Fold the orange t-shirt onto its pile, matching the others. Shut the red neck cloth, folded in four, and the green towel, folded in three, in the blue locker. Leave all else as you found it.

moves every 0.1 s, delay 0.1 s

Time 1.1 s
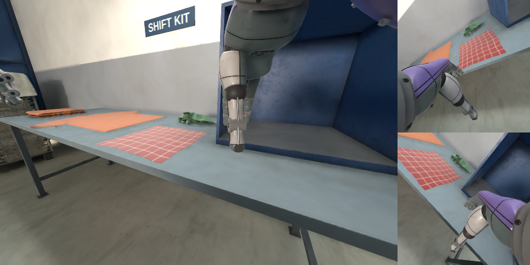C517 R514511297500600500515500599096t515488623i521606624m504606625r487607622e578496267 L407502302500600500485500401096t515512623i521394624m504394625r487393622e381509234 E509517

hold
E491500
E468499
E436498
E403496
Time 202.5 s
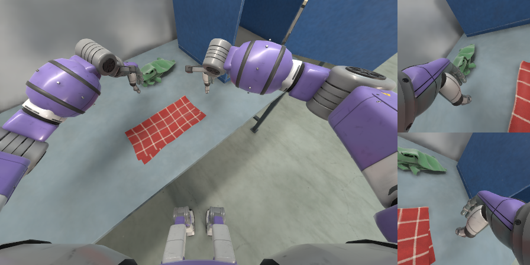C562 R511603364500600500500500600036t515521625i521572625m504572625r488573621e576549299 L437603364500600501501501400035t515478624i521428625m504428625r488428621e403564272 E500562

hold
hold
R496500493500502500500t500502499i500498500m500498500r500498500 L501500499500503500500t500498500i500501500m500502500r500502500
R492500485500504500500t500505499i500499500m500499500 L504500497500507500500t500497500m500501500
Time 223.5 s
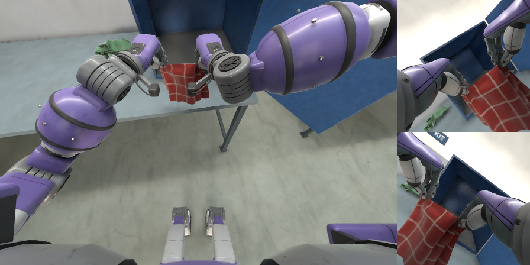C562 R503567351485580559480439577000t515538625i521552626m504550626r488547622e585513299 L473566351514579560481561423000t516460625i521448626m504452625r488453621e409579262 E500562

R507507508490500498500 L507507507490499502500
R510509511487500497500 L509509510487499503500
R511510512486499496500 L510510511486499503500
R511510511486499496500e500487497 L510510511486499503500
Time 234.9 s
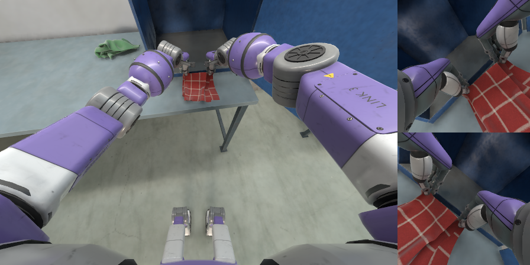C562 R516613401495599516472483595000t515539625i521553626m504551626r488547622e552543306 L485613399503598518485518403000t517459625i522446627m504452626r488453621e452563297 E500562

hold
hold
R501501500
R500508498500499500500e506514499 L498508499e501509499
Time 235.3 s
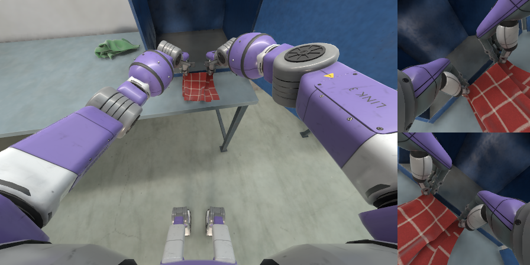C562 R516613401495599516472483595000t515539625i521553626m504551626r488547622e552543305 L485613399503598518485518403000t517460625i522446627m504452626r488453621e452563297 E500562

R500518497499499500500e512534497 L498518499e504523497
R501524499e513547496 L499524499499500500500e506535497
R502517502e510546496 L500517501e506534498
R501508503501500499500e504539494 L499509501501499500500e506526498
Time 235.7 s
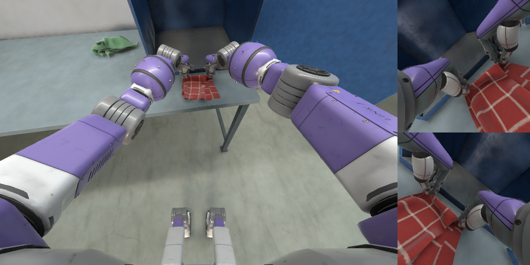C562 R515615397495599515471484594000t515539625i521553626m504551626r488547622e555549302 L485614396503599516485517403000t517460625i522446627m504452626r488453621e454565294 E500562

R502498503502501499500e497524494 L499498502e506511498
Re496511495 L499498501501500501500e505502499
R501499501
hold
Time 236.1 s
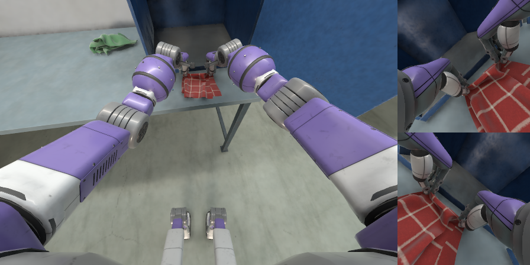C562 R516612397496599516472483594000t515539625i521553626m504551626r488547622e555558299 L485611396503598518485518403000t517459625i522446627m504452626r488453621e456569292 E500562

hold
R500501502501500501500 L499502502
R500502505 L499503505501500500500
R500502509502499501500 L499503508
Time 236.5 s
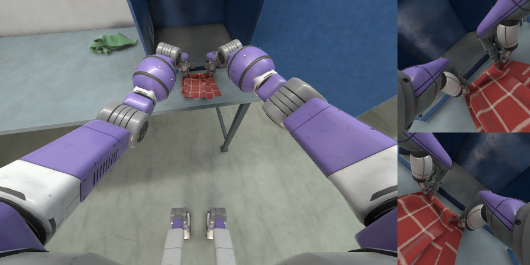C562 R516612398495598517472482594000t515539625i521553626m504551626r488547622e554558299 L485612396503598518485518403000t517459625i522446627m504452626r488453621e457568293 E500562

R499502511 L499504509501500500500
R499503509502500501500 L499504508502500500500
R499503506 L499503506
R500502503501500500500 L500502503
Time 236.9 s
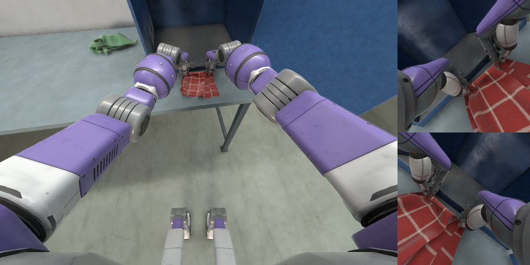C562 R515613402493598519471480594000t515539625i521553626m504551626r488547622e548554301 L485613400503598520485521403000t517459625i522446627m504452626r488453621e458565295 E500562

hold
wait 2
Rt506545473i497472485 Li496531484
Rt504534482i498481490m501491494r499505500 Lt502467482i497522490m501507495r499496501
Rt501510495i499500498m500504498r499511500 Lt499491495i499502498m500493499r500492500
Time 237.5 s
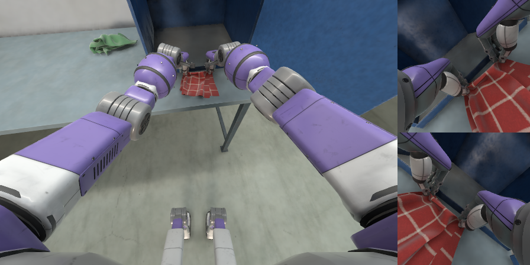C562 R515613402494598520471479593000t515539625i521553626m504551626r488547622e546553301 L485613400503598521485521403000t517459625i522446627m504452626r488453621e459564295 E500562

Rt500493499i499511499m500513499r500516501 Lt498509499i499491499m500488499r499481502
Rt500489499i499512499m500513499r501510500 Lt498513500i500489499m500485500r500485501
Rt500486501i500511500m501512500r500509500 Lt498516500i500488498m500486500r500491500
Rt500492501i500505500m500504500 Lt499508501i500494500m500493501r500495499
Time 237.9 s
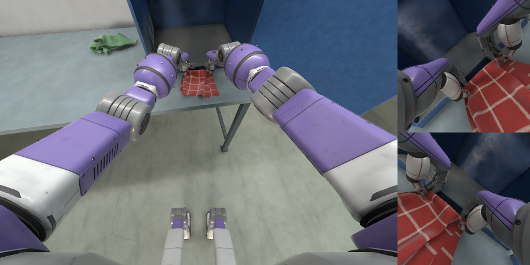C562 R515613402494598520471479593015t515533624i521563625m504563625r488561622e546553301 L485613400503598520485521403014t515467624i521437626m504439625r487439622e459564295 E500562

Rt500498500i500501500 Lt500502500i500499500m500497501r500495499
Rt500501500i500499500r500501500
Ri500499500 Li500502500r500495501
Lt500499500m500497501
R501500503503500501500 L500501503503500499500r500494502
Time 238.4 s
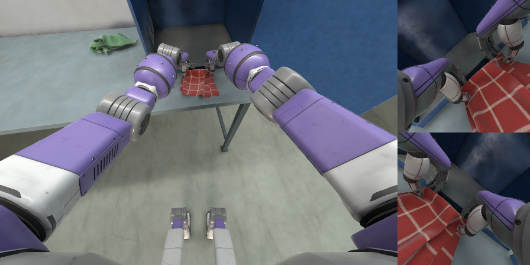C562 R515613402494598520471479593022t515528624i521565625m504565625r487565622e546553301 L485613400503598521485521403021t515472624i521435625m504436625r488437620e459564295 E500562

R501500505505500502500 L499500505506500498500m500497502
R501497506506500502500 L499496507507500499500
R500493506506500501500 L499491508506501499500m500495502r499491503
R500490504 L499489505m499494502r499492503
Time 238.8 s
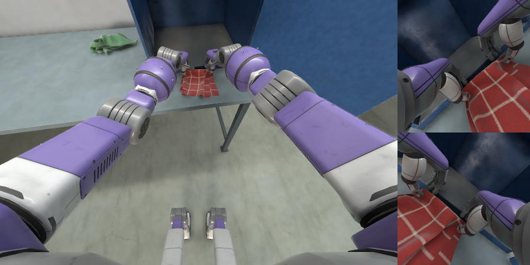C562 R515611405491596527472471592022t515529624i521565625m504565625r487565622e547555301 L485612402504596528486529405019t515471624i521435625m504438625r488435621e458566294 E500562

R500488501 L499488502m499494502r499500500
R500485499499500500500 L500486500499500500500m500499500r500504499
R501485498 L501485499m500502499
R501485498498500500500 L501485498498500500500m500503499
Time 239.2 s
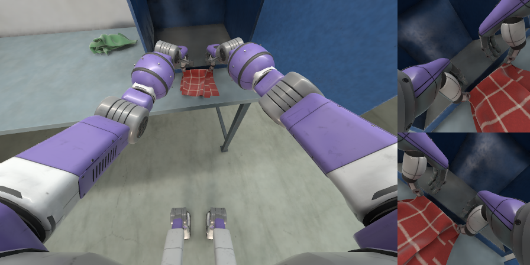C562 R516606405491596528472471591022t515529624i521565625m504565625r487565622e552555300 L484606403504596529485529406022t515471624i521435625m504432626r487433622e457566294 E500562

R501486497 L500486497
R500485496499500500500 L501485496499500500500
R501486495499500499500 L501485495499500500500
R501488495499500499500 L501488495499500500500
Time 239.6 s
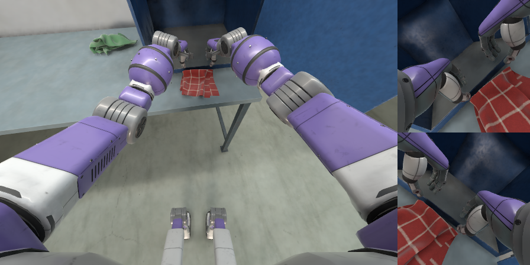C562 R516599403492596526472472592022t515529624i521565625m504565625r487565622e556555300 L485600401504596527485527405021t515471624i521435625m504435626r487434622e456566294 E500562

R500491496499500500500 L501491496499500500500
R501496498 L500496498
hold
hold
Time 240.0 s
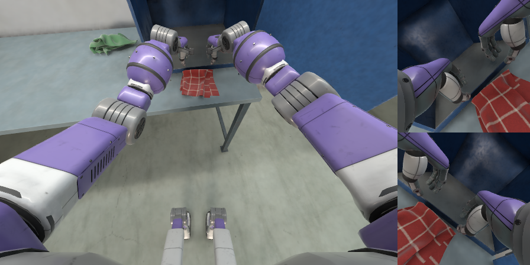C562 R516596402492596525472474592022t515529624i521565625m504565625r487565622e559555300 L485596400504596526485526405021t515471624i521435625m504435626r487434622e455566294 E500562

hold
R502500498499500500500t500496500i500504500m500504500r500504500 L501500496499504501500t500504500i500496500m500496500r500496500
R505500496498499500500 L501500491498508501500
R508500493498499499500 L502500485497512501500r500497500
R510500491498499499500 L504500481497516502500
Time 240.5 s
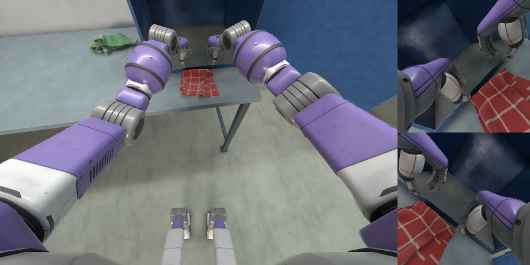C562 R517596401492597524471475592027t515526624i521568625m504568625r487568622e560555300 L485596398505597524480525405026t515474624i521433625m504432626r487431622e454567293 E500562

R511500490497499499500 L505500480497518502500
R512500490497499499500 L506500481496518502500e484500499
R511500490497498499500 L506501482496518502500e482495502
R511500490497498500500 L506500483496517502500e486495502
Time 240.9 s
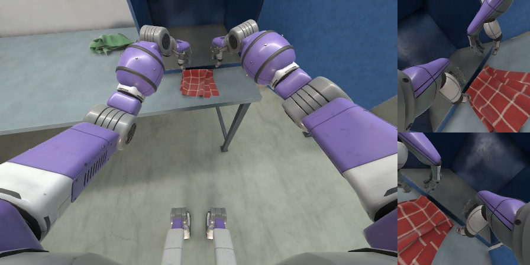C562 R522596397494598520470479593029t515525624i521569625m504569625r487569622e566557298 L487596389507598518456520413029t515475624i521432625m504431626r487431622e447569292 E500562

R512499489497499500500 L507500483496518502500e492495502
R512501488497499499500 L508501483496518502500
R512500489497499499500e516498495 L508501484496517502500
R512500489497499499500 L508501485496517502500
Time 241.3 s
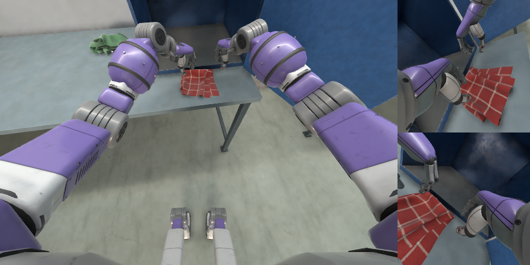C562 R527596392494598516467483593030t515525624i521569625m504569625r487569622e573558295 L490597381507599511434513426029t515475624i521432625m504431626r487431622e443567292 E500562

R513499488497499499500 L509501485497518502500
R513501487497499500500 L510502484497518502500
R513502487497499499500 L512503484497518502500
R514502486497499499500 L515505485498518502500
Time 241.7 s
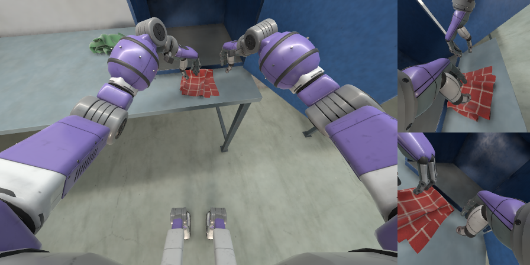C562 R533596386495599512466487593030t515525624i521569625m504569625r487569622e580557293 L494597374506600505416508446029t515475624i521432625m504431626r487431622e444565294 E500562

R514503485497499499500 L517507486499517502500
R514504485498499499500 L517508486499517502500
R514504485497498499500 L516510488499518503500
R513504486 L515512490499518503500
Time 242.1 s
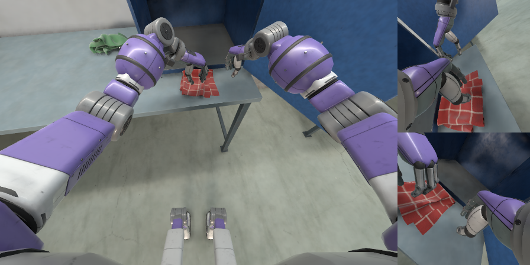C562 R539597380497600509464490593030t515525624i521569625m504569625r487569622e586558289 L501600368504600502405504469029t515475624i521432625m504431626r487431622e448563295 E500562

R512502489497499499500 L511514494499517502500
R511501490496499499500 L506517496499515502500
R509500493495499498500 L503517498499510501500
R505500497495500498500 L501516499500505501500
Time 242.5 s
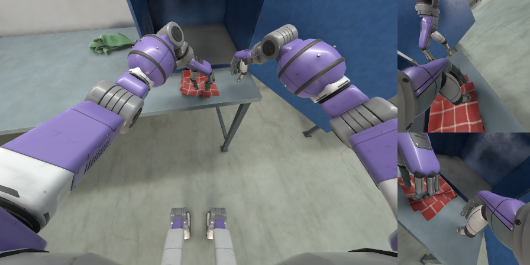C562 R544598374498600504462495593030t515525624i521569625m504569625r487569622e591558285 L505606365500600500400500495029t515475624i521432625m504431626r487431622e456558299 E500562

R502500499 L499510500500502500500
L499504500500501500500
hold
hold
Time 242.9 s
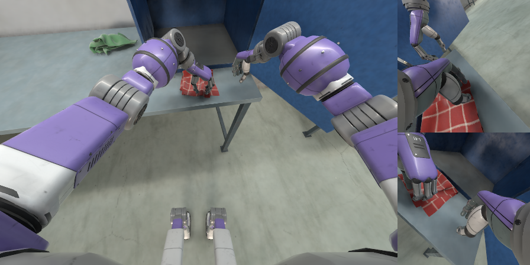C562 R546598373500600500462500593030t515525624i521569625m504569625r487569622e591557286 L506611364500600499400500500029t515475624i521432625m504431626r487431622e459556299 E500562

L500501501
L500504502
L501506502
L501506502501500500500
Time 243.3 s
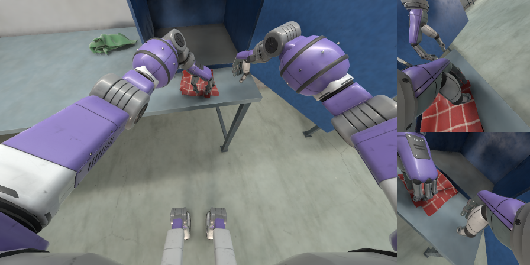C562 R546598373500600500462500593030t515525624i521569625m504569625r487569622e591557286 L506612365500600499400500500029t515475624i521432625m504431626r487431622e460555300 E500562

L501505502
L500505502
hold
hold
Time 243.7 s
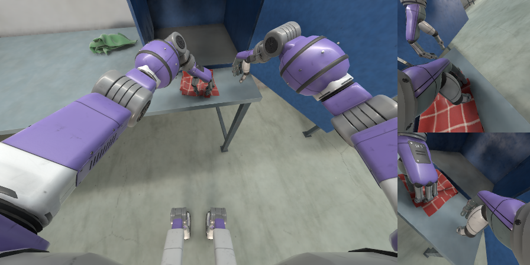C562 R546598373500600500462500593030t515525624i521569625m504569625r487569622e591557286 L506614366500600500400500500029t515475624i521432625m504431626r487431622e462554300 E500562

hold
Lt500495500i500505500m500506500r500505500
hold
Lt500495500i500505500m500506500r500505500
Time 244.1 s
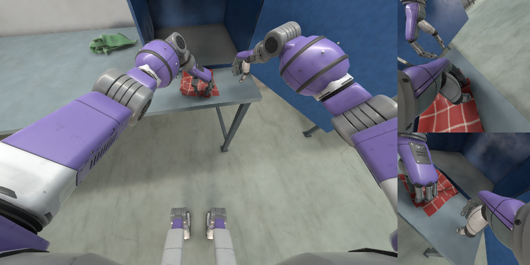C562 R546598373500600500462500593030t515525624i521569625m504569625r487569622e591557286 L506614366500600500400500500024t515473624i521434625m504434626r487433622e462553300 E500562

Lt500496500i500505500m500506500r500505500
Lt500496500i500505500m500506500r500505500
Lt500496500i500505500m500506500r500505500
Lt500496500i500506500m500506499r500506500
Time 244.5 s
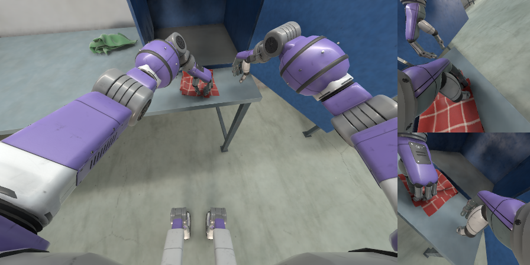C562 R546598373500600500462500593030t515525624i521569625m504569625r487569622e591557286 L506614366500600500400500500012t515468624i521440626m504441626r487439622e462554300 E500562

Lt500496500i500505500m500506499r500506500
Lt500496500i500506500m500506500r500506500
Lt500496500i500506500m500505500r500506500
Lt500495500i500506499m500505500r500506500
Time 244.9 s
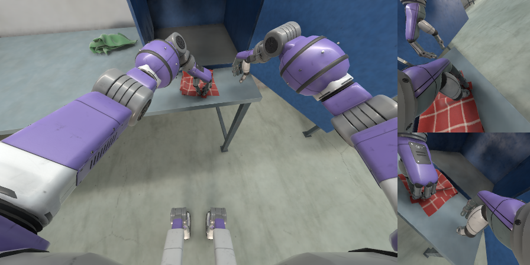C562 R546598373500600500462500593030t515525624i521569625m504569625r487569622e591557286 L506614366500600500400500500001t515463624i521446626m503448626r487446622e462554300 E500562

Lt500495500i500506499m501505500r500506500
Lt500494500
Lt500492499
Lt501492497m500503498
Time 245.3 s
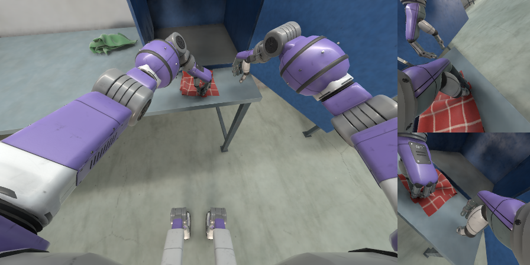C562 R546598373500600500462500593030t515525624i521569625m504569625r487569622e591557286 L506614366500600500400500500000t515462626i522449626m504451627r487453622e462554300 E500562

Lt501484494i499509497m500506497
Lt502477491i498513495m500508496
Lt503476490i498514494m501508496
hold
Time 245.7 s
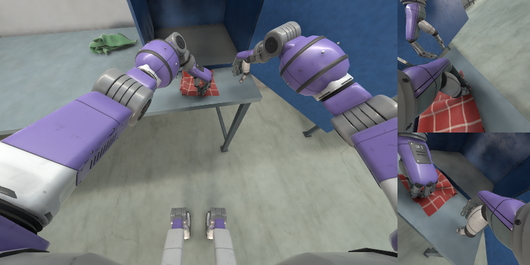C562 R546598373500600500462500593030t515525624i521569625m504569625r487569622e591557286 L506614366500600500400500500000t514461625i522450625m503453626r487453622e462553300 E500562

Lt503476491
hold
hold
L500496500500499500500e494500500
L499491500
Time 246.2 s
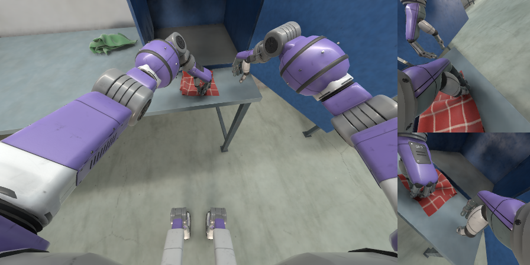C562 R546598373500600500462500593030t515525624i521569625m504569625r487569622e591557286 L506614366500600500400500500000t514459625i523452625m504452626r487453622e462554300 E500562

L496485499500499500500
L495482498500498499500
L494481498
L493483499499498500500
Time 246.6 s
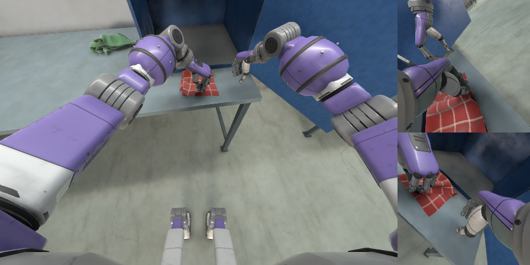C562 R546599373500600500462500593030t515525624i521569625m504569625r487569622e591557286 L504608365500600501400500497000t514459625i523452625m504451626r487453622e456556300 E500562

L492484499499497500500
L490484498500495500500
L488485498500495500500
L486486498500495500500
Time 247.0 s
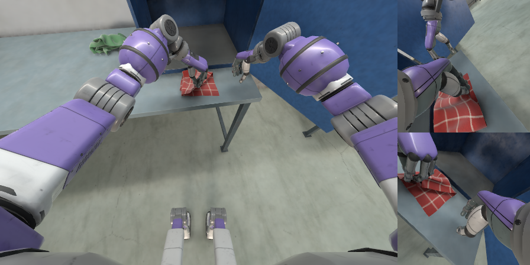C562 R546599373500600500462500593030t515525624i521569625m504569625r487569622e591557286 L500601365500600500400500492000t514459625i523452625m504451626r487453622e450558299 E500562

L484487498500495500500
L483489498499495500500
L486491498499496499500
L490494499500497499500
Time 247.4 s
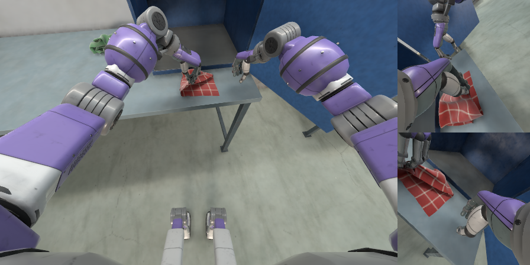C562 R546599373500600500462500593030t515525624i521569625m504569625r487569622e591557286 L494595364500600500401500485000t514459625i523452625m504451626r487453622e443559297 E500562

L494497499500498500500
hold
hold
hold
hold
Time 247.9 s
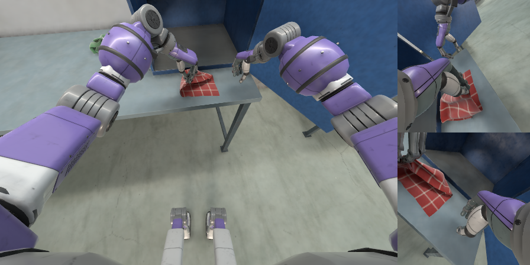C562 R546599373500600500462500593030t515525624i521569625m504569625r487569622e591557286 L491594363500600500402500482000t514459625i523452625m504451626r487453622e440560296 E500562

L504501501
L508502502
L512504502
L514505502
L515506502
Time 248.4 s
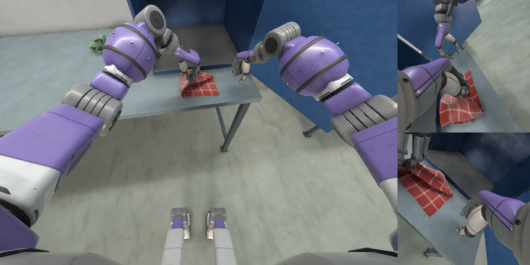C562 R546599373500600500462500593030t515525624i521569625m504569625r487569622e591557286 L495595364500600500402500482000t514459625i523452625m504451626r487453622e443560297 E500562

L515506503
L514507503
L514507502
L514508502
